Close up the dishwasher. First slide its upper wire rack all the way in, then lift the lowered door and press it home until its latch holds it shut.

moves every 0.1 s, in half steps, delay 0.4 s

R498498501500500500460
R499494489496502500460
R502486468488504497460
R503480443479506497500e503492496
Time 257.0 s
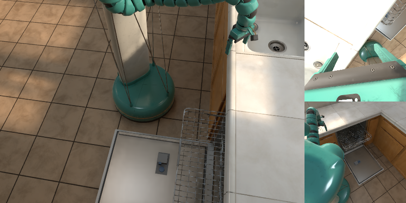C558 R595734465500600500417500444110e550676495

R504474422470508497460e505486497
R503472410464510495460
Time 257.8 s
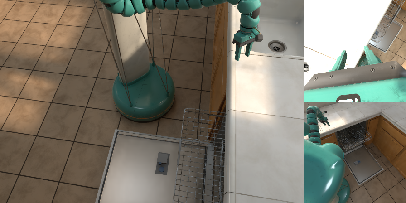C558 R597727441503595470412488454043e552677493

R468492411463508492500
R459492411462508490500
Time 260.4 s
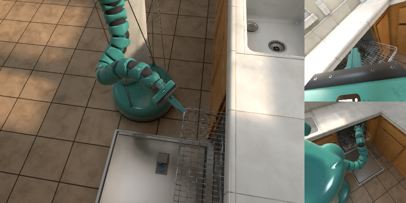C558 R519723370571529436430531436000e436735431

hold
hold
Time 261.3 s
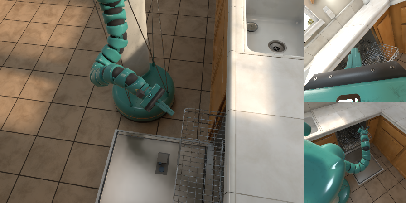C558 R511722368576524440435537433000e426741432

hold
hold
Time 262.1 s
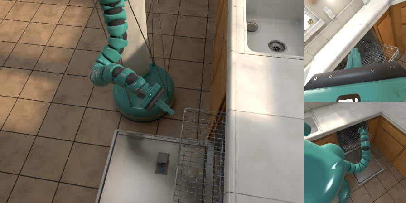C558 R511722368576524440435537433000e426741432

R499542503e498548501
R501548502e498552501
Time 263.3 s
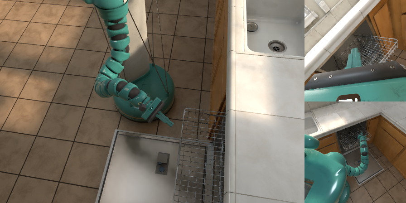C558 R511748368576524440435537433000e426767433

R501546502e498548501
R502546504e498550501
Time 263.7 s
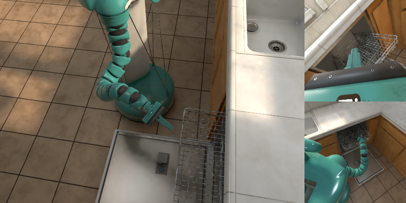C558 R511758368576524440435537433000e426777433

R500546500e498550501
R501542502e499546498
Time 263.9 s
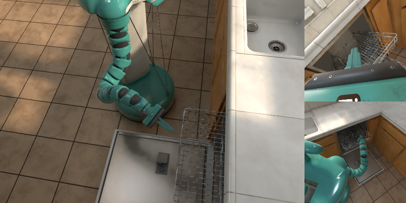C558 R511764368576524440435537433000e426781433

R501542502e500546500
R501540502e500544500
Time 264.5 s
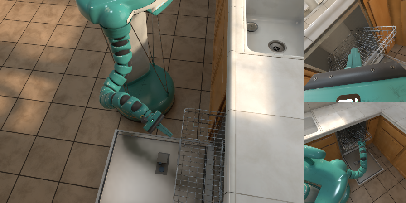C558 R511778368576524440435537433000e426796433

R499544503e498548501
R501542502e500548500
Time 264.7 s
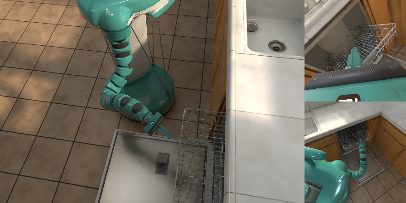C558 R511783368576524440435537433000e426801433

R501542502e500546500
R501544502e498546501
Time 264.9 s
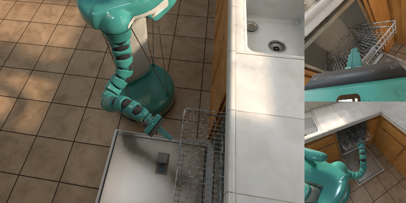C558 R511788368576524440435537433000e426806433

R501544502e498546501
R501544502e500548500
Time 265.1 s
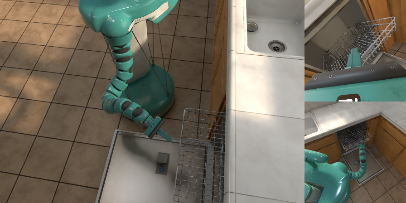C558 R511793369576524440435537433000e426811433

R501544502e500548500
R501542502e498546501
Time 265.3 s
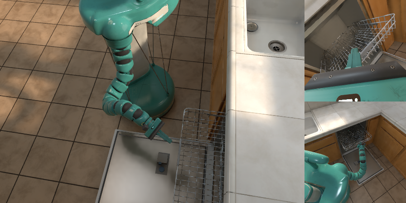C558 R511798369576524440435537433000e426816433

R501538502e499544498
R499532503e498540496
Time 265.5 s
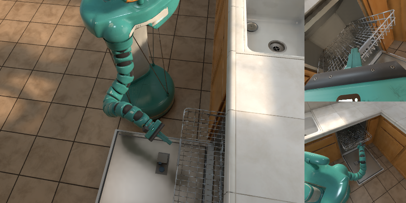C558 R511801369576524440435537433000e426821433

R499526503e499532498
R501520502e500524500
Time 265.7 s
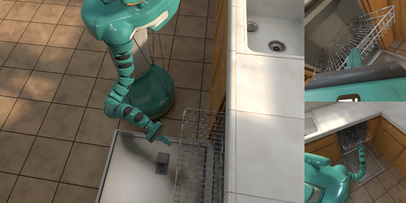C558 R511807369576524440435537433000e426826433

R501514502
hold
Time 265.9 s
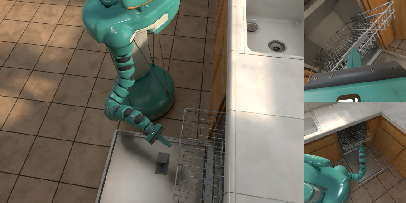C558 R511812369576524440435537433000e426830433

hold
hold
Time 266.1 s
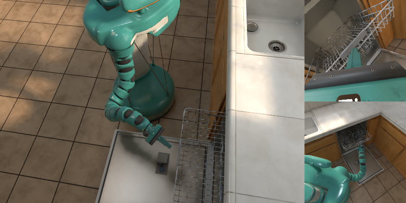C558 R511815369576524440435537433000e426833432

R520498495500498500500
R538498491501498497500
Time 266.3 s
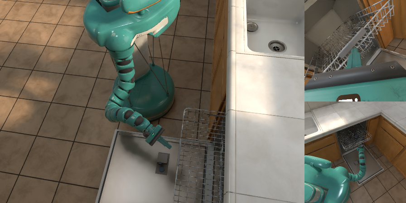C558 R511816369576524440435537433000e426835432

R547498491501498497500
R545498492500498500500
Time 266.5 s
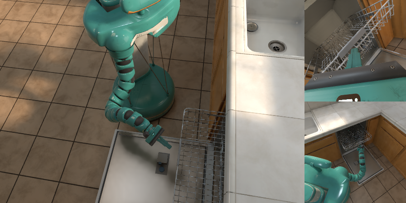C558 R511817369576524440435537433000e426835432

R543498492500498500500
R541498493501498497500
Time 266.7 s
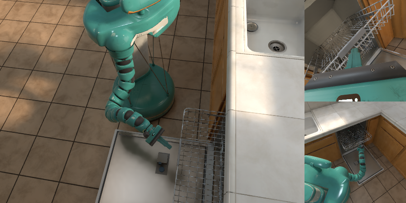C558 R512817368576524440436537433000e427835432

R554498492501498497500
R567498487502496499500
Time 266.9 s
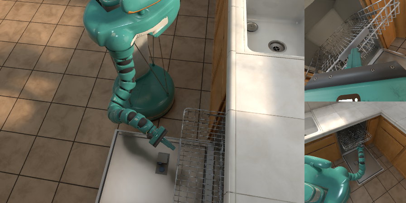C558 R516817367577524441437538433000e431836430

R584498486501496497500
R594498483501494497500
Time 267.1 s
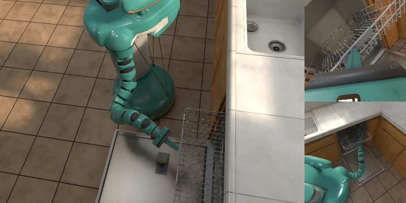C558 R521816366578524442437538432000e436835429

R599498483501494497500
R600496482501494497500
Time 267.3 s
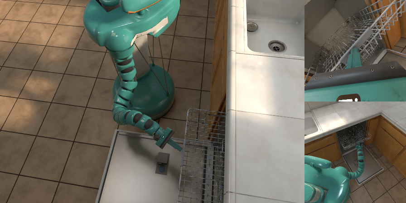C558 R526816365578523442438540432000e440836427

R600496482503496496500
R600496482503496496500
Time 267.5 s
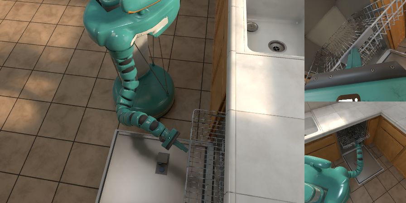C558 R532816363579523444439540431000e449836425

R599496483501496497500
R596496482501494497500
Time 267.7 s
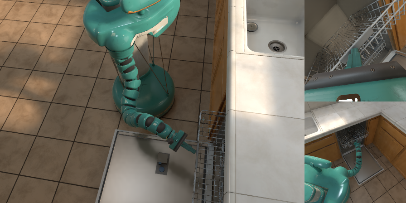C558 R545817361581523446442541430000e459836424

R592496484501494497500
R584496486501496497500
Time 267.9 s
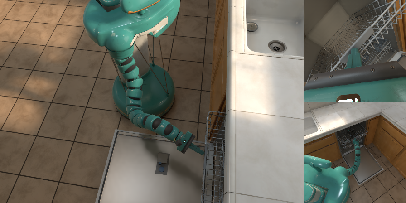C558 R556817359582522447443543430000e469835423

R566496490501498497500
R546496493
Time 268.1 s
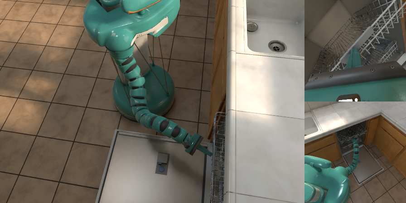C558 R563817357583522449445544429000e480834422

R523496498
hold
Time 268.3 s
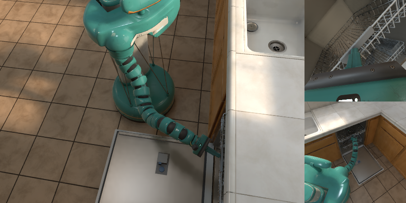C558 R576817355585521451447545428000e489831422

R502496504
R501496502500498500500
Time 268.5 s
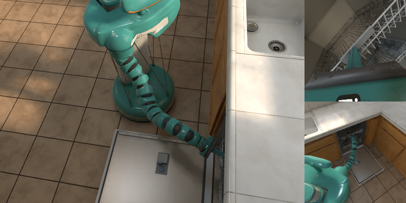C558 R583817353585521452448546428000e496829422

hold
hold
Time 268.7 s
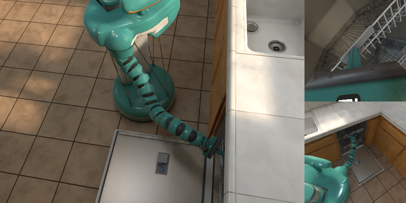C558 R586817353585521452448546428000e499828422

hold
R503496501
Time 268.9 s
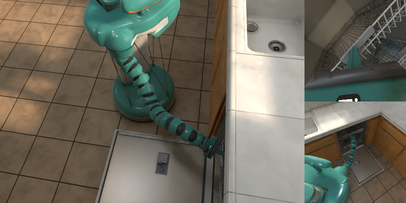C558 R586817353585521452448546428000e499828422

R507496501
R511496499
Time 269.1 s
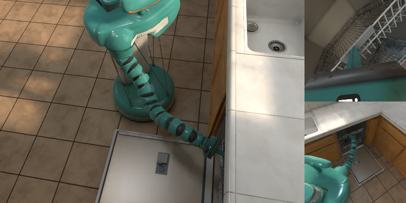C558 R586817353586521453449546428000e499828422

R513496498
R513496498
R513498498
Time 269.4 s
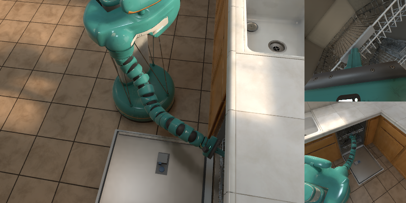C558 R586817353586521453449546428000e499828422

R513498498
R513498498
